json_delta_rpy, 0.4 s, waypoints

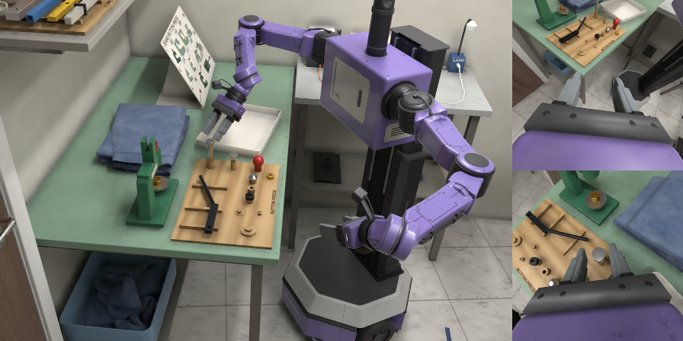R 543 -119 135, 67 24 -70, 33 -94 0, 41. L 462 480 205, 8 -85 -52, -100 -7 -5, 57. Base. Camera 1045 1252 1027, -35 -74 -58, -91 42 3

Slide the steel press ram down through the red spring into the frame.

{"right": {"position": {"x": 5.8, "y": 2.4, "z": -19.7}, "rotation": {"roll": 0.1, "pitch": -0.1, "yaw": 0.0}}, "left": {"position": {"x": -0.3, "y": 0.1, "z": 0.1}}, "base": {"forward": -0.1, "left": 0.0, "turn_left": 0.0}}
